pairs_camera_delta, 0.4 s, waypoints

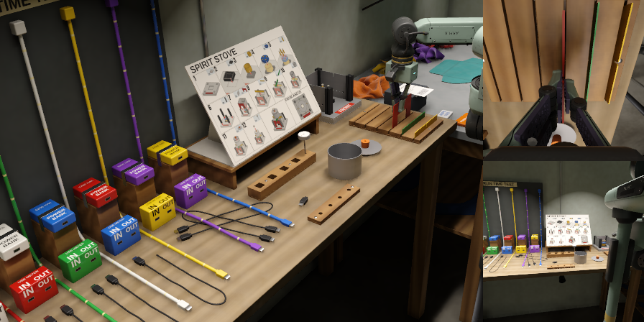R 502 -173 1796, 8 87 49, 75 27 -60, 1. Base. Camera 1703, -8 -87 -49

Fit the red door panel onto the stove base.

position x=-91 y=-104 z=+12 rotation rx=-0.3 ry=+0.0 rz=+0.0 grip=-1 | base forward=+0 left=+0 turn_left=+0.0
